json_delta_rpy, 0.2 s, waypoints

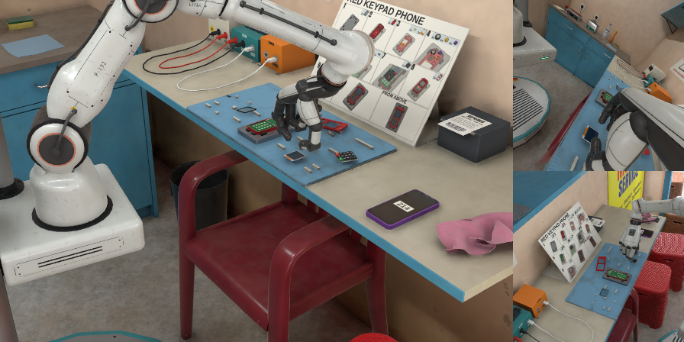R 571 -72 43, -4 -1 -100, -17 99 0, 20, tips 24 38 155, 24 96 157, 9 62 105, -14 57 94, -30 56 84. Base. Camera -131 -1332 791, 37 79 -49, 90 -44 -2

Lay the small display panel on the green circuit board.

{"arm": {"position": {"x": -1.5, "y": 0.2, "z": -9.8}, "rotation": {"roll": -0.4, "pitch": 0.4, "yaw": -0.1}, "grip": 0.15, "thumb": {"thumb_x": -0.4, "thumb_y": -0.9, "thumb_z": 0.0}, "index": {"index_x": -0.3, "index_y": 0.5, "index_z": -0.1}, "middle": {"middle_x": 0.0, "middle_y": 0.1, "middle_z": 0.3}, "ring": {"ring_x": 0.1, "ring_y": -0.7, "ring_z": -0.6}, "little": {"little_x": 0.2, "little_y": -0.2, "little_z": 0.2}}, "base": {"forward": -0.1, "left": -0.2, "turn_left": 0.0}}
